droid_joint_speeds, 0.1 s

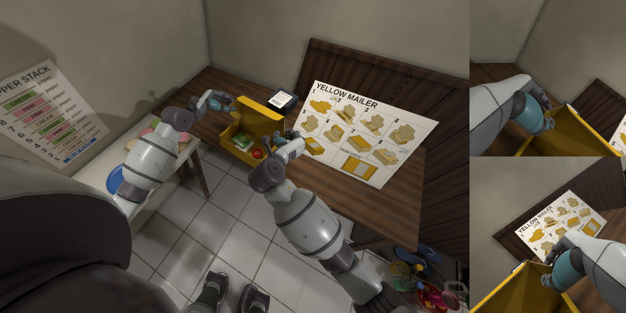R joints 26 21 -55 118 -40 -85 143, 613 7 964, 82 39 -43, 43 -90 -1, 14, tips 21 40 153, 30 75 153, 5 75 154. L joints 11 25 0 109 46 -40 55, 688 243 970, 44 -80 -41, -87 -49 0, 14, tips 21 -41 153, 30 -75 153, 6 -75 154. Torso joints 555. Base. Camera 112 23 1522, 51 18 -84, 34 -94 0

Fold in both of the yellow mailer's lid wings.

[-0.05, 0.54, -0.05, 0.35, 0.32, 0.38, 0.04, 0.89, 0.000, 0.000, 0.000, 0.002, 0.003, 0.015, 0.000, 0.000, 0.000, 0.06, 0.57, -0.12, -0.28, 1.28, 0.11, -0.83, 0.89, 0.000, 0.000, 0.000, 0.000, 0.000, 0.000, 0.000, 0.000, 0.000, -0.003, 0.000, 0.000, 0.00]
